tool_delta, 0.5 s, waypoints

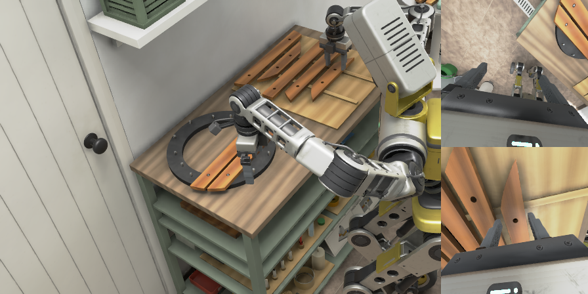R 256 1298 1794, 1 100 0, 78 -1 -63, 55. L -61 1046 1056, 0 100 0, 23 0 97, 110. Base. Camera 1349, -10 68 73, 99 14 0

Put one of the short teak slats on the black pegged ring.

R498501513501500501500 L500500500 B500500500
